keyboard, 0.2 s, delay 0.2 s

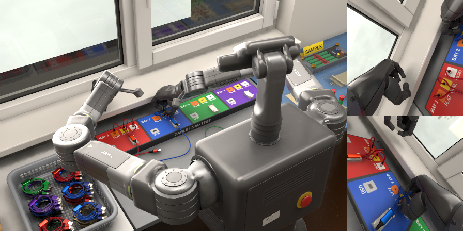R -32 1120 1276, -9 99 8, -85 -12 51, 5, tips 18 32 107, 18 62 108, 7 43 74, -10 40 66, -22 39 59. L -243 1041 1221, -30 95 5, 3 6 -100, 5, tips 17 -32 106, 18 -61 108, 7 -43 74, -10 -40 66, -21 -39 59. Base. Camera 1160, 0 67 75, 100 0 0

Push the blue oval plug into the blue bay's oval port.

R> x5 index 1 -4 0 L> x1
